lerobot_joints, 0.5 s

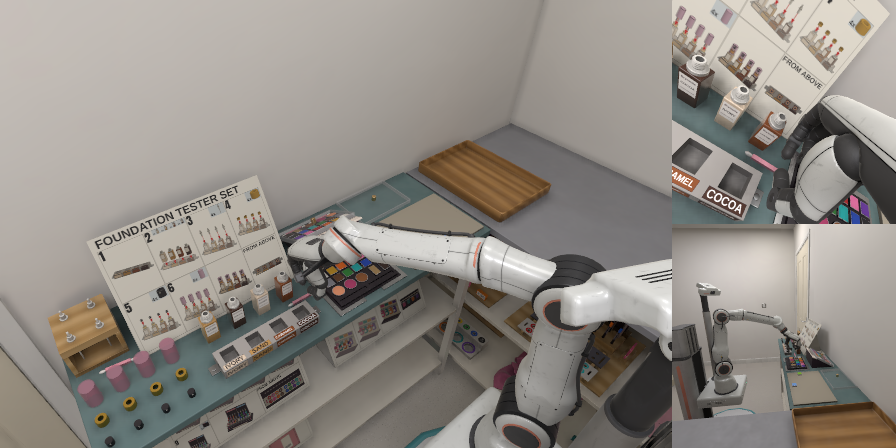R joints -21 -1 108 -33 47 22, 601 178 49, 0 0 -100, 100 -2 0, 6, tips 24 45 155, 25 84 156, 9 61 105, -14 57 94, -30 55 84. Torso joints 296. Base. Camera -45 585 930, 60 -46 -66, -61 -79 0
{"j1.pos": -21.2, "j2.pos": -1.2, "j3.pos": 107.8, "j4.pos": -32.6, "j5.pos": 46.8, "j6.pos": 22.0, "grip.pos": 5, "thumb_x.pos": 24.5, "thumb_y.pos": 45.1, "thumb_z.pos": 154.8, "index_x.pos": 25.4, "index_y.pos": 84.0, "index_z.pos": 156.1, "middle_x.pos": 8.6, "middle_y.pos": 61.4, "middle_z.pos": 105.3, "ring_x.pos": -13.8, "ring_y.pos": 56.6, "ring_z.pos": 93.5, "little_x.pos": -30.3, "little_y.pos": 54.9, "little_z.pos": 84.3, "t1.pos": 296.0, "forward.pos": 0.0, "left.pos": 0.0, "turn_left.pos": 0.0}

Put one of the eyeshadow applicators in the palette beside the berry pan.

{"j1.pos": -20.5, "j2.pos": 0.9, "j3.pos": 106.8, "j4.pos": -32.2, "j5.pos": 45.2, "j6.pos": 22.2, "grip.pos": 2, "thumb_x.pos": 24.5, "thumb_y.pos": 48.8, "thumb_z.pos": 154.2, "index_x.pos": 25.5, "index_y.pos": 84.5, "index_z.pos": 156.5, "middle_x.pos": 8.9, "middle_y.pos": 61.9, "middle_z.pos": 104.6, "ring_x.pos": -13.8, "ring_y.pos": 56.5, "ring_z.pos": 93.5, "little_x.pos": -29.9, "little_y.pos": 55.4, "little_z.pos": 85.0, "t1.pos": 295.9, "forward.pos": -0.1, "left.pos": 0.0, "turn_left.pos": 0.0}
